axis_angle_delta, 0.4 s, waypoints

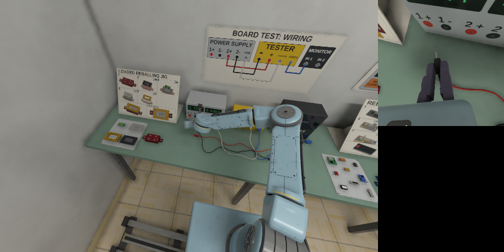R 614 279 76, 62 27 -74, 39 -92 0, 10. Base. Camera 16 200 748, 64 13 -76, 20 -98 0

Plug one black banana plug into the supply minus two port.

position: 0.9 -7.0 -1.0; rotation: 0.01 0.00 -1.00 19.3; gripper: 0.0
base: 0.0 0.0 0.0
